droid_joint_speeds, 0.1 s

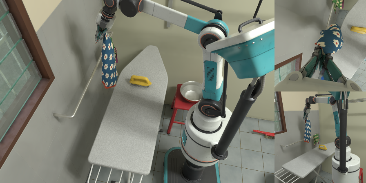R joints 23 12 82 7 66 73, 659 -235 1411, 42 -5 -91, -90 13 -42, 3. Torso joints 172. Camera 346 804 2213, 7 -64 -77, -100 -8 -3

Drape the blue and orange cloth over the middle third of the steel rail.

[0.00, 0.00, 0.00, 0.00, 0.00, 0.00, 0.96, 0.000]
